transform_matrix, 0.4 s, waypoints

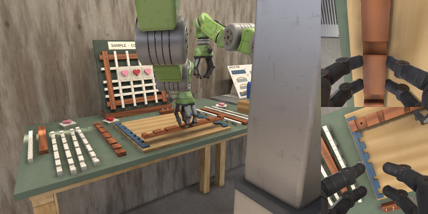R 556 -326 1103, 0 0 -100, 29 96 0, 23, tips 18 -20 146, 18 19 147, -18 19 147, -18 -19 147. L 461 -151 906, -7 -1 -100, 100 -1 -7, 26, tips 18 21 146, 18 -21 146, -18 -21 146, -18 21 146. Base. Camera -275 391 1210, 85 -47 -24, -49 -87 -3
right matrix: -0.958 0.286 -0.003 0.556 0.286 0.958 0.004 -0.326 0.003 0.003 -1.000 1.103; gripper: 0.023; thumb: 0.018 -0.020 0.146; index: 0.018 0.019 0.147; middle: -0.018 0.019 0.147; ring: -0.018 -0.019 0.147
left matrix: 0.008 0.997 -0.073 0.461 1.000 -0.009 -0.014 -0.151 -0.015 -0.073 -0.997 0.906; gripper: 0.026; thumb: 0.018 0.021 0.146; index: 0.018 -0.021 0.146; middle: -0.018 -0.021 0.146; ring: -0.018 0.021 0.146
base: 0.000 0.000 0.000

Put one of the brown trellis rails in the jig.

right matrix: -0.958 0.286 -0.003 0.556 0.286 0.958 0.003 -0.326 0.003 0.002 -1.000 1.103; thumb: 0.018 -0.020 0.147
left matrix: 0.002 0.997 -0.072 0.461 1.000 -0.003 -0.021 -0.153 -0.021 -0.072 -0.997 0.904; gripper: 0.011; thumb: 0.018 0.004 0.139; index: 0.018 0.004 0.136; middle: -0.018 0.003 0.136; ring: -0.018 -0.003 0.136
